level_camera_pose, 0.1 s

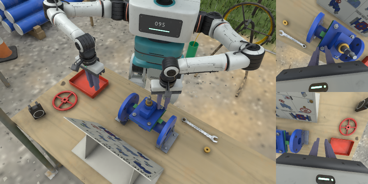R -194 750 637, 0 100 0, -81 0 59, 24. L 136 788 552, 0 100 0, -100 0 -6, 23. Base. Camera 962, 2 78 63, 100 -3 0
R452688409500600500419500559024 L534697388500600500400500494023 B500500500

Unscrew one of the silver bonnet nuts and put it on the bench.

L534698388500600500400500510023
